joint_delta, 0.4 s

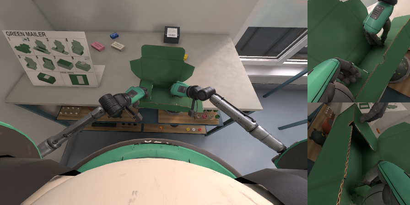R joints 14 39 -42 97 56 -32 -51, 450 -103 799, 39 4 -92, 32 93 18, 0, tips 15 38 122, 21 50 125, 5 49 123, -12 49 121, -27 51 108. L joints -1 41 -38 124 11 -48 23, 363 76 855, 17 -8 -98, -83 53 -18, 57, tips 15 -11 125, 21 -84 125, 4 -82 124, -13 -85 122, -26 -82 111. Torso joints 347. Base. Head 2 60. Camera 76 3 1385, 47 2 -88, 4 -100 0

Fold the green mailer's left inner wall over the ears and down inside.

R505488484465519506474500t506538478i497472485m500491495r501496498l499501501 L737599370385956539119506t500501500i500499500m500491502r500500500l499494498 T499 B500500500 E500499
